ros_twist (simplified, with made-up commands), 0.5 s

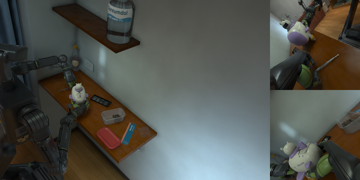R 460 18 80, 46 88 -11, 89 -46 -3, 73, tips 16 3 125, 21 92 126, 4 90 125, -12 85 121, -28 104 102. L 529 249 19, 11 -3 -99, 18 98 -1, 11, tips 17 -29 107, 18 -66 108, 6 -43 74, -10 -40 66, -21 -39 60. Base. Camera -286 -1063 1271, 61 49 -62, 71 -69 14

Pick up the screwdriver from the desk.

right_twist: {linear: {x: 0.000, y: 0.000, z: 0.000}, angular: {x: 0.00, y: 0.00, z: 0.00}}
right_gripper: {position: 0.058}
right_thumb: {thumb_x: 0.000, thumb_y: 0.000, thumb_z: 0.000}
right_index: {index_x: 0.000, index_y: 0.000, index_z: 0.000}
right_middle: {middle_x: 0.000, middle_y: 0.000, middle_z: 0.000}
right_ring: {ring_x: 0.000, ring_y: 0.000, ring_z: 0.000}
right_little: {little_x: 0.000, little_y: 0.000, little_z: 0.000}
left_twist: {linear: {x: 0.003, y: 0.001, z: -0.044}, angular: {x: -0.01, y: -0.04, z: -0.02}}
left_gripper: {position: 0.011}
left_thumb: {thumb_x: 0.000, thumb_y: 0.000, thumb_z: 0.000}
left_index: {index_x: 0.000, index_y: 0.000, index_z: 0.000}
left_middle: {middle_x: 0.000, middle_y: 0.000, middle_z: 0.000}
left_ring: {ring_x: 0.000, ring_y: 0.000, ring_z: 0.000}
left_little: {little_x: 0.000, little_y: 0.000, little_z: 0.000}
cmd_vel: {linear: {x: 0.000, y: 0.000}, angular: {z: 0.000}}
